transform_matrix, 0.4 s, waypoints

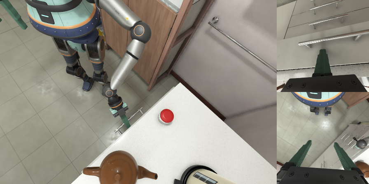R 342 62 451, 0 0 -100, 0 100 0, 80. L 520 527 75, 48 54 -69, -74 67 1, 0. Camera 628 536 804, -40 0 -92, -23 97 10
right matrix: -1.000 0.000 0.001 0.342 0.000 1.000 0.001 0.062 -0.001 0.001 -1.000 0.451; gripper: 0.080
left matrix: -0.470 -0.738 0.485 0.520 -0.505 0.675 0.538 0.527 -0.724 0.008 -0.690 0.075; gripper: 0.000

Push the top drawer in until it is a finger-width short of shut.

right matrix: -1.000 0.000 0.000 0.342 0.000 1.000 0.001 0.062 0.000 0.001 -1.000 0.451
left matrix: -0.468 -0.737 0.487 0.524 -0.503 0.675 0.540 0.532 -0.727 0.008 -0.687 0.075
